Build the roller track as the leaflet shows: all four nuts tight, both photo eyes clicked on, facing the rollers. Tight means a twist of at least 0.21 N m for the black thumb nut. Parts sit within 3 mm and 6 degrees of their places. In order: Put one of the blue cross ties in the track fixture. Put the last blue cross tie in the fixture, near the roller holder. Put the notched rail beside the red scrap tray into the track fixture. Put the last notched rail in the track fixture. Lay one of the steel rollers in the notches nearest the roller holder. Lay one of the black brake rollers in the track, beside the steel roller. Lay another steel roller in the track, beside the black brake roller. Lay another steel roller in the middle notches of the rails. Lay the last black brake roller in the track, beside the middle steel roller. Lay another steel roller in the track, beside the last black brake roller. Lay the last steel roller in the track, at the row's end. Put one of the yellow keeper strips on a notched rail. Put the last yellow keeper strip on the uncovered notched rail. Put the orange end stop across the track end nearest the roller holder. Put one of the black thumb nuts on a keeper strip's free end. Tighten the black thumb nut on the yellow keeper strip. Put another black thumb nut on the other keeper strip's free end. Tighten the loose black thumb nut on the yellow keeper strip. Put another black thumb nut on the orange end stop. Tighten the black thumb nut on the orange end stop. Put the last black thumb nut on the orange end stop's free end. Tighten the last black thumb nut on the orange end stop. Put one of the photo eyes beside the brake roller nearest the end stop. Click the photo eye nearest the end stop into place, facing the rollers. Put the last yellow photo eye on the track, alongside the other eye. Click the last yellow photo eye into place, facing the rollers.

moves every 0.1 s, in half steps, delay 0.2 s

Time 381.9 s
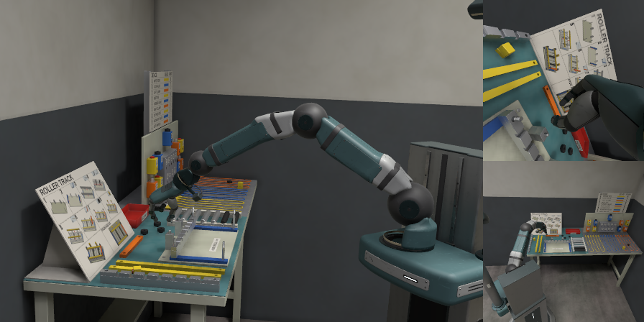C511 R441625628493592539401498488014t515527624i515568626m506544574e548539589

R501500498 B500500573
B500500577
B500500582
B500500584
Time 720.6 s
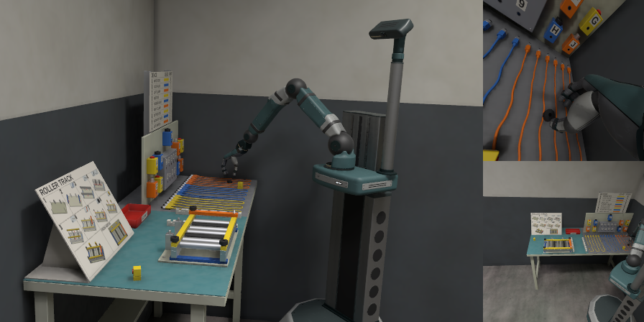C511 R491646896501600501418500558038t515520624i524573626m506573626e565530845

R500522500
R500508500
hold
hold
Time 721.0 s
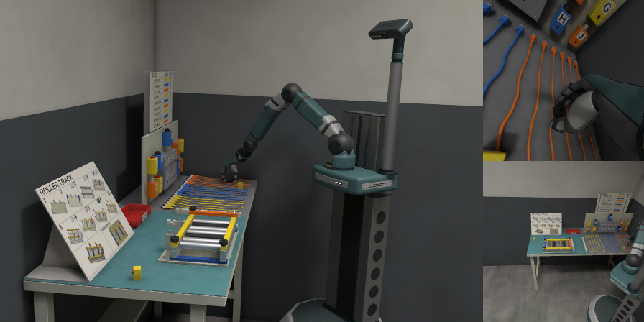C511 R491655895501600501418500558038t515520624i524573626m506573626e562535848

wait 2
Rt501505500i500494500m500494500
hold
Rt500505500i500494500m500494500
Rt500504500i500494500m500494500
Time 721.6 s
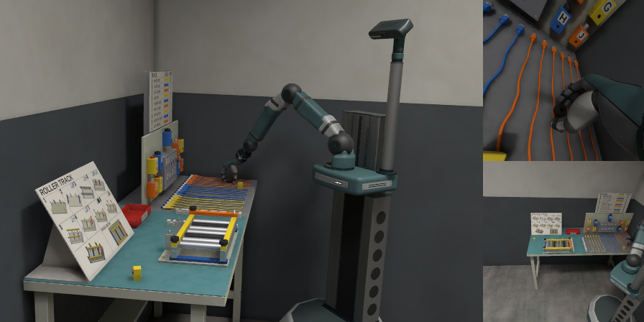C511 R491655895501600501418500558033t515523624i524571626m506570626e562535848

Rt500504500i500494500m500494500
Rt500504500i500493500m500494500
Rt500499500i500493500m500499499
Rt500502499i500498499m500497498
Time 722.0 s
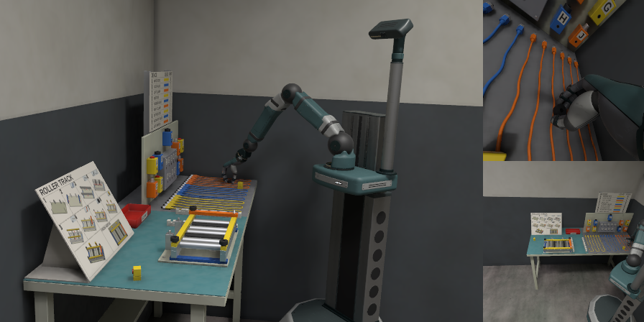C511 R491655895501600501418500558022t515527625i524563626m506564626e562535848

Rt500507498i499498498m500496498
Rt501512497i499497498m500495498
hold
hold
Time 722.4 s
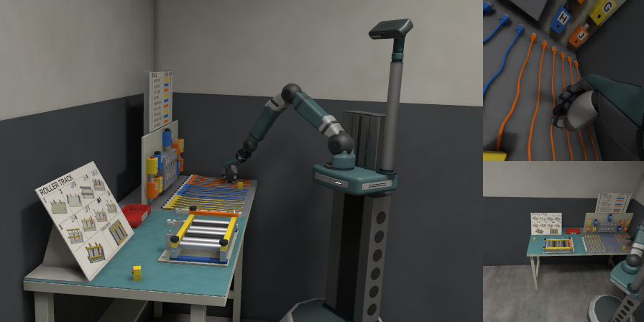C511 R491656895501600501418500558021t515526624i524561625m506563625e562535848

hold
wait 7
R500496500
R500492500
R500480500
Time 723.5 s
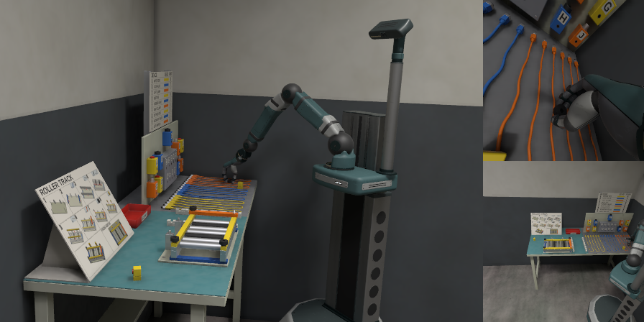C511 R491656895501600501418500558020t515527624i524561625m506563625e562535848

R500462500
R500438500
R501414498
R501402493
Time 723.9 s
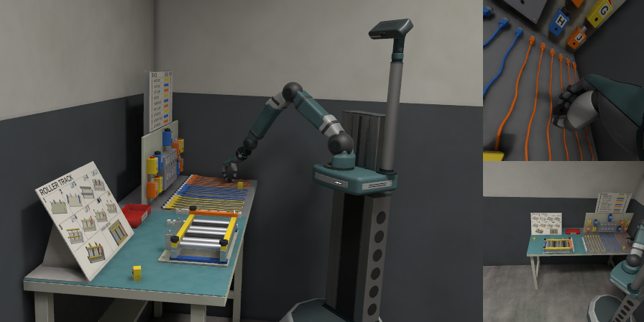C511 R491651896501600501418500558020t515527624i524561625m506563625e563533847

R499404482500498500500
R500422464500494500500t501511498i499496499m500494498
R501444442498490499500i499495499
R503468420498488499500
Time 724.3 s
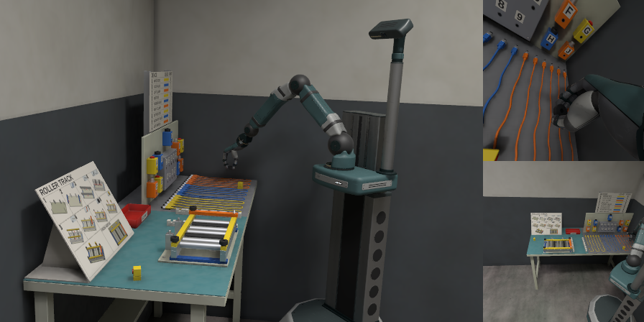C511 R491633894500600502418499557020t515527624i524561625m506563625e571523841

R503484400498484499500t501511497
R505494388500482500500
R504498383500480500500
R501500383500478500500
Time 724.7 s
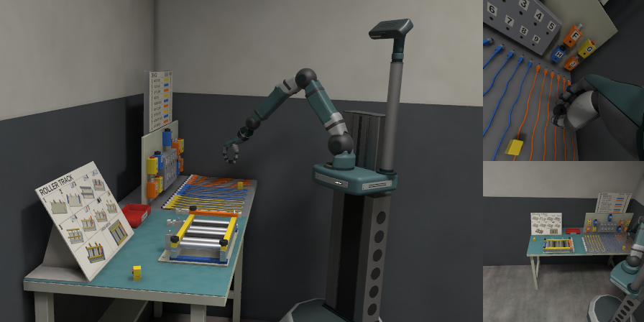C511 R492625879501600501413500550020t515528624i524561625m507563626e576516832

R503500382498478499500
R503500382498478499500
R503500382498476499500
R501500380500476500500
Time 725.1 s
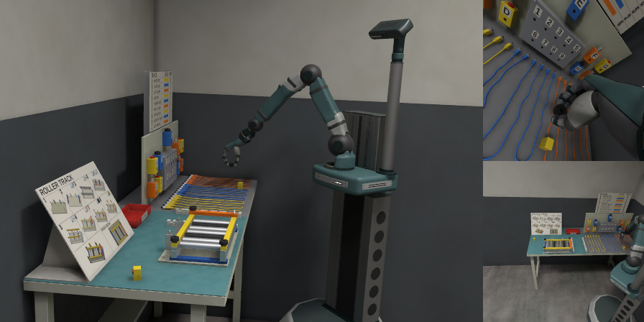C511 R493625856500600502407500537020t515528624i524561626m507563626e580512823

R501500380498476499500
R502500379498474499500
R502500379498474499500
R502500379499474502500
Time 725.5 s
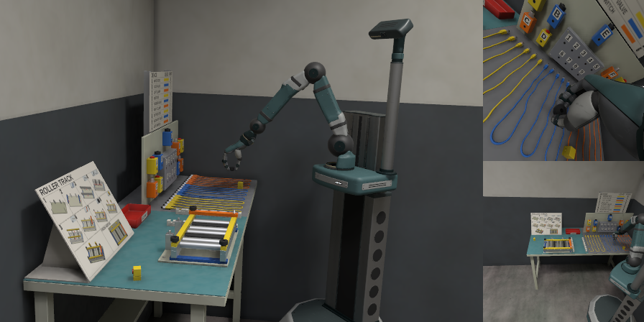C511 R494625833500600502402500520020t515528624i524561626m507563626e583509816

R503500377499474502500
R503500377498472499500
R502500379498472499500
R502500376498472499500
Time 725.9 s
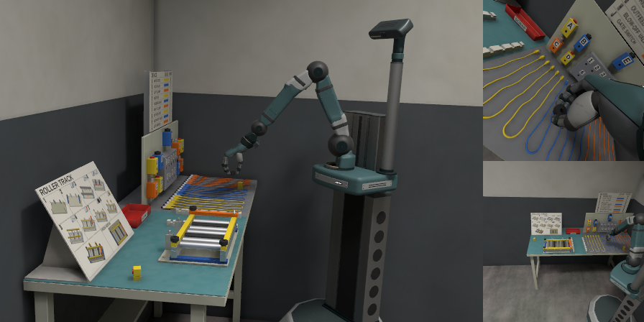C511 R495625810500600502400500502020t515528624i524561626m507563626e585508809

R503498377497474500500
R503498377497474500500
R503500377499474502500
R503500377500474500500
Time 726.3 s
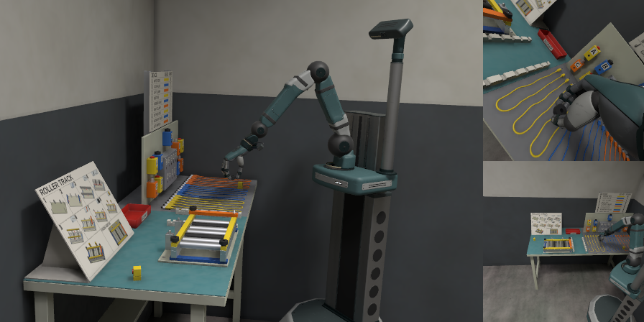C511 R496625787500600502402500483020t515528624i524561626m507563626e584508803

R506500377498474499500
R506500377498476499500
R505500378497476500500
R505500378499476502500
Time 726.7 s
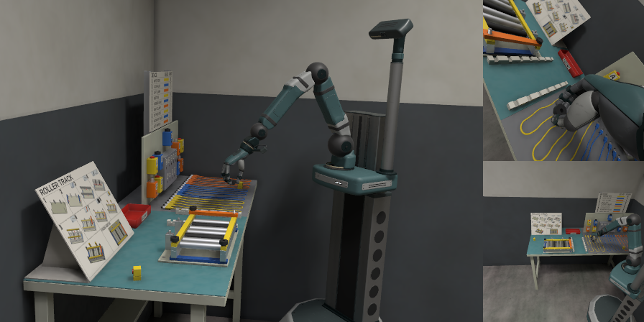C511 R497625764500600502406501465020t515528624i524561626m507563626e582510796

R506500377499478502500
R507498380498480499500
R507500380498480499500
R505500378499480502500
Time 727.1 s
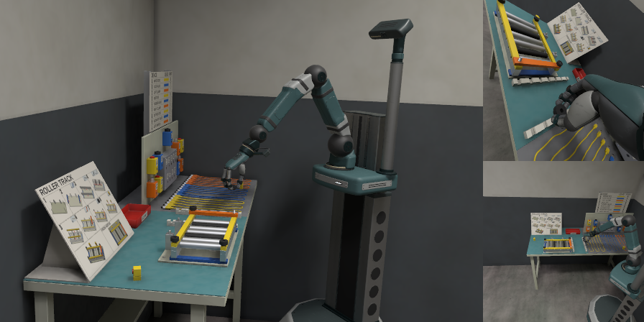C511 R498624740499600502413500450020t515528624i524561626m507563626e579513788

R507500380499480502500
R507502385499482502500
R508506391497484500500
R506518415498490499500
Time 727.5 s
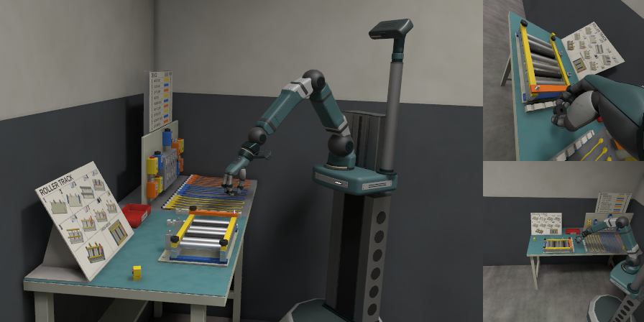C511 R499624717499600502421501438019t515528624i524561626m507563626e576518778

R505534453498494499500
R503534484
R500518497
R500504500499500502500
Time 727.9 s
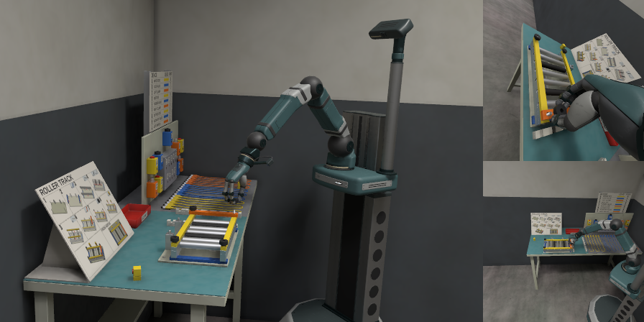C511 R500628700500600502426501432019t515528624i524561626m507563626e573525770

R500500500
hold
hold
R500504500
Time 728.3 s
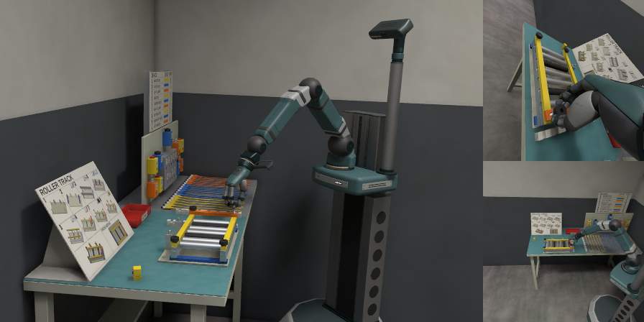C511 R500630700499600501427500432019t515528624i524561626m507563626e572526769

R500506500
R500510497498502499500
R500510497
R500512500
R500512500
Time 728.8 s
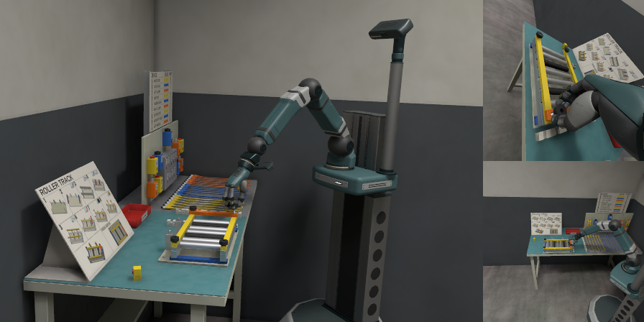C511 R500632699499600501426500432019t515528624i524561626m507563626e572526768

R499512502
R499514502
R499516502
R500510500
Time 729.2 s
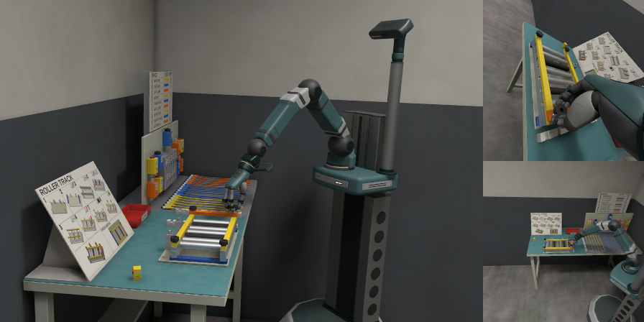C511 R500633699499600500426499433019t516528624i524561626m507563625e571527768

hold
hold
hold
R501502498t500509498i500497499m499496499
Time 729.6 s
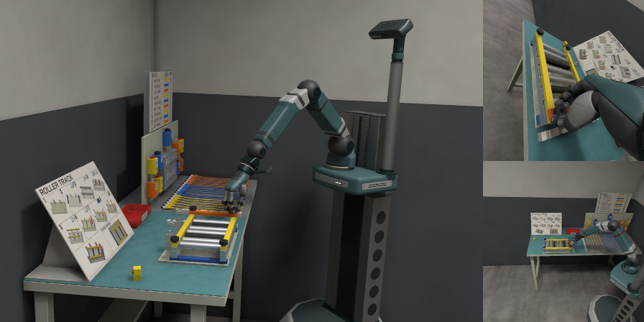C511 R499635699499600501426500433019t516527624i524561625m507563625e570528767

Rt500503500i500499500m500499500
Rt500499500i500501500m500501500
R501502498t500497500i500503500m501503500
Rt500495500i500505500m500505500
Rt500494500i500510500m500508500
R499498502t500498500i500508500
Rm500503500
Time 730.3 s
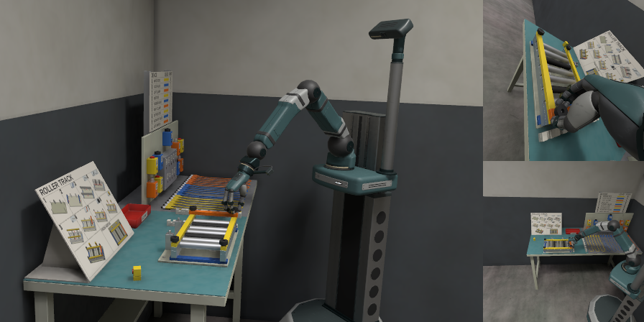C511 R500636699499600501426500433026t515524624i524564625m507566626e570528767

R506500499i500501500
R532500489500496500500t500501500
R551500484498494499500
R526498506498500499500
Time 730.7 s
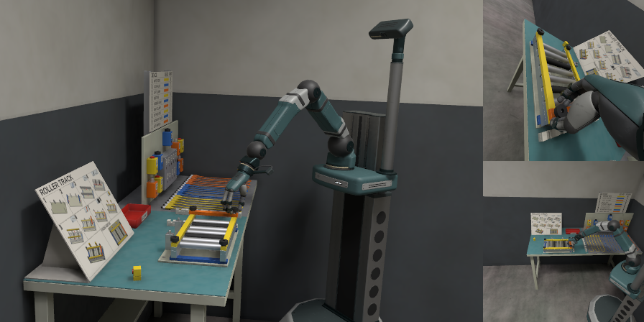C511 R500635699499600501426500433035t515522624i524571626m507572626e570528767

R483500535500508500500
R453500555500512500500
R447502557501514498500m498493498
R448502520m498492497
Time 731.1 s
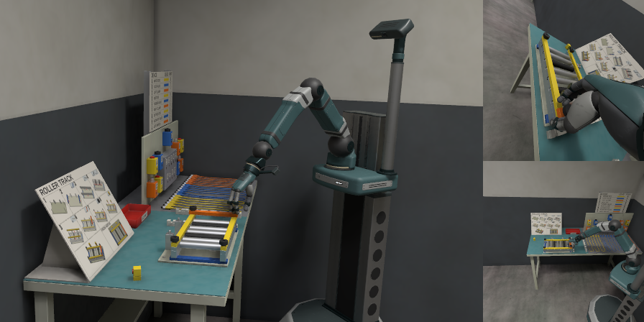C511 R504635700500600500426499432037t515522624i524571626m508577627e573526768

R454500474501500498500i498493499m500498499
R484500449500494500500
R516500451500492500500i500499500
R538498456499490502500m500501501
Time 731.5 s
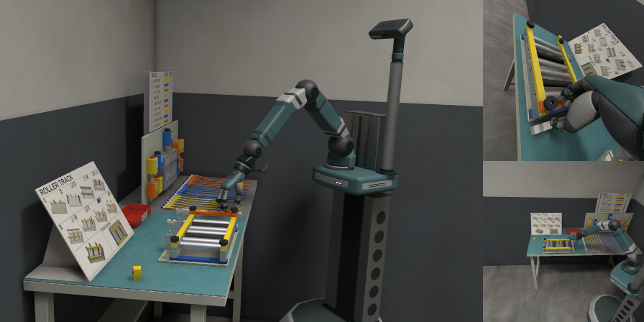C511 R494635703501600500423501437033t515522624i524571626m506570624e568529769

R543500455499490502500t509504500i500501500
R552500480499492502500t511509500
R555502518t506508500
R522498546500504500500t500502500
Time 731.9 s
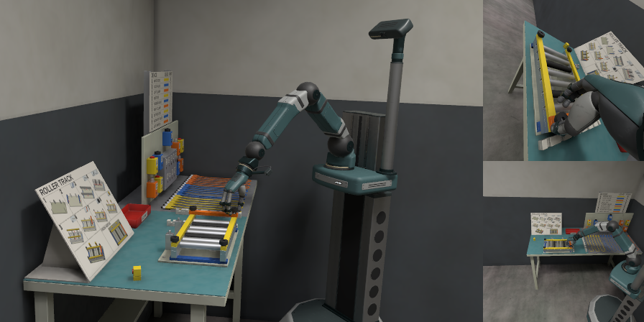C511 R500635694500600500427500432039t512517625i524570625m506571625e570530765

R479498555500510500500t498499500
R452502557501514498500
R447504557501514498500m498494498
R448502520i499497500m499492498
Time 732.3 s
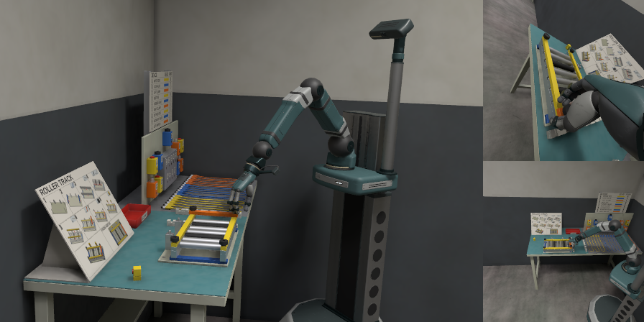C511 R504635700499600500427499432035t516524624i524571625m508577627e573526768

R454500474500500500500i498493499m500498499
R484502449500494500500i500498500
R516500451500492500500m500501500
R538498456500490500500
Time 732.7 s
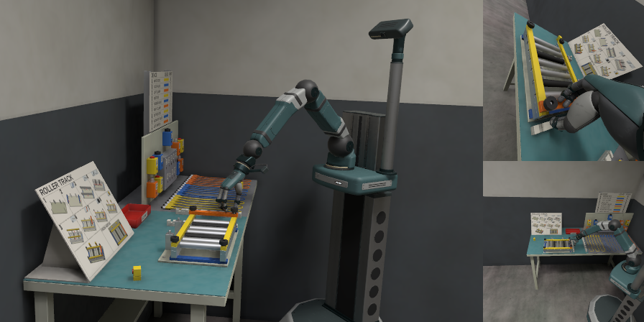C511 R494635703500600500423500437033t516523624i524571625m506570625e568529769

R543500455499490502500t508504501
R552500480499492502500t510509500
R555500518
R522498546500504500500t500502500
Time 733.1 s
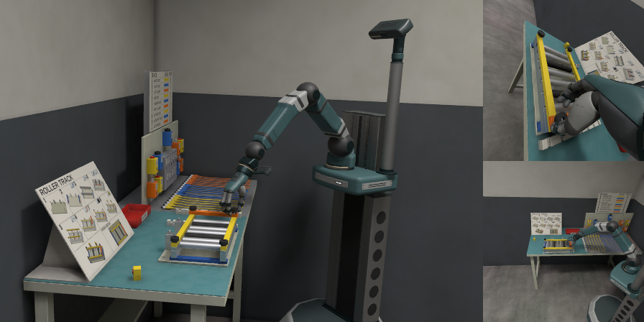C511 R500636694500600500427500431039t513517625i524571626m506571625e570530765

R479500555500510500500t498500500
R452502557501514498500t498499500
R447502557501514498500
R450502521m499493499
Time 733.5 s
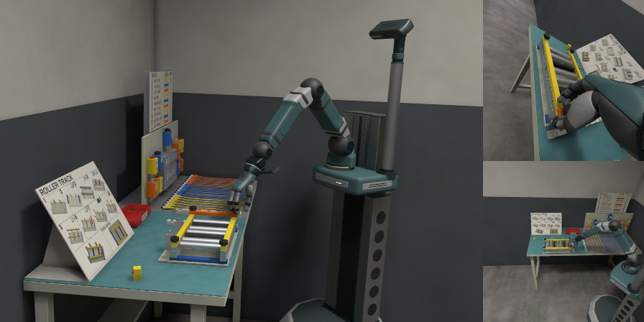C511 R504635700499600500427499432036t516523625i524571626m508576626e573526768

R454502474500502500500i498493499m500498500
R483502448500496500500
R516500451500492500500i500499500m500501500
R538496456500490500500i500501500
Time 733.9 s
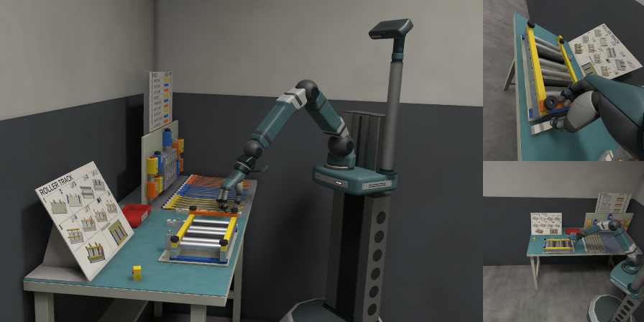C511 R494636703500600500423500437033t515523625i524571626m506570625e568529769

R545498457500490500500t509504500i500501500
R552500480499492502500t511509500
R556502517t506508499
R522498546500502500500t500502500
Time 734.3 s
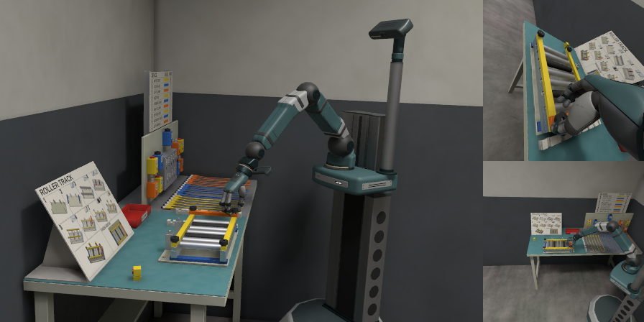C511 R500636694500600500427501432039t512518625i524571625m506571625e570530765

R479498555500510500500t498499500
R451502555501514498500
R447504557501514498500m499493499
R448502523m499492499
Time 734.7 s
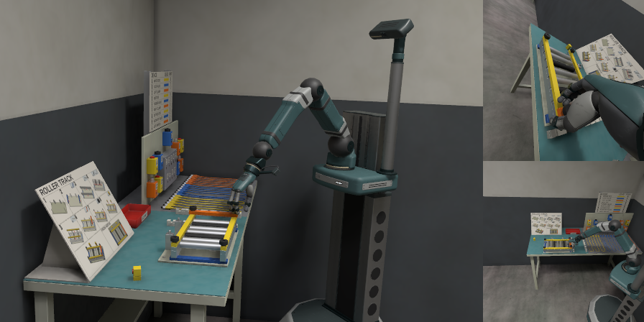C511 R504635700499600500427499432035t516524624i524571625m508577626e573526768

R456500475500502500500i499493499m500498500
R483500448500496500500
R516500451500492500500i500499500m500501500
R536498455499490502500i500501500m500501500
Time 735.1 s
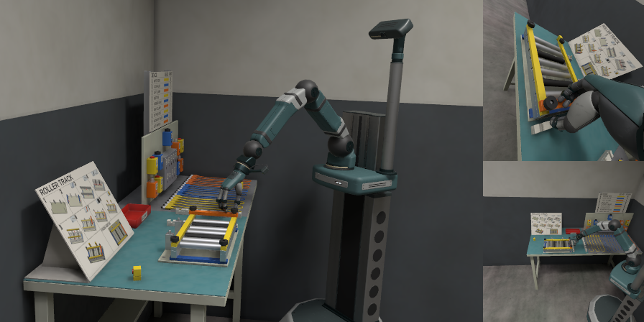C511 R494636703500600500423500437033t516523624i524571625m506570625e568529769

R545500457499490502500t508505500i500501500
R552500480500492500500t509509500
R555500518t505507499
R522498546500504500500t500501500
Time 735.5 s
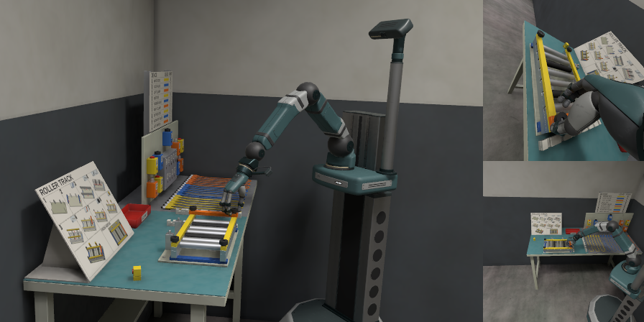C511 R500636694500600500427500432039t513518625i524571625m506571625e570530765

R479500555500510500500
R452502557500514500500
R447504557501514498500
R450502521m499492498
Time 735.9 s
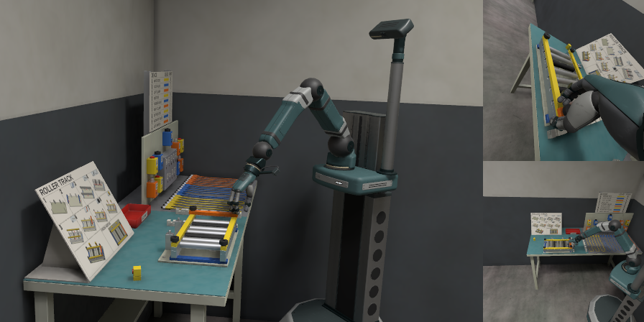C511 R504635700500600500426500432036t516523624i524571625m508577626e572526768

R454500474500500500500i498493500m500498500
R483502448500494500500i499497500
R516502451500492500500i500499500m500501500
R538498456500490500500m500501500
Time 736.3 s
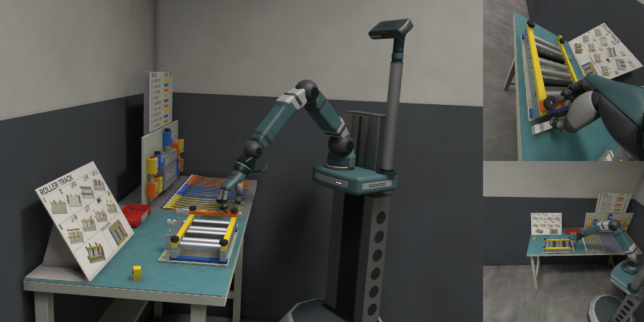C511 R494636703500600500423500437033t516523624i524571625m506570625e568529768

R545500457499490502500t508504500
R553500478499492502500t510509500i500501500
R555500518
R522498546500504500500t500502500
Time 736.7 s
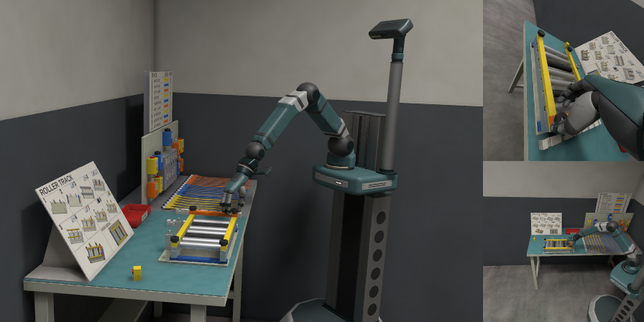C511 R500636694500600500427500431038t513518625i524570625m507571625e570530765

R479500555500510500500t498499500
R451502555501514498500
R447502557501514498500m498494499
R450502521m498492499
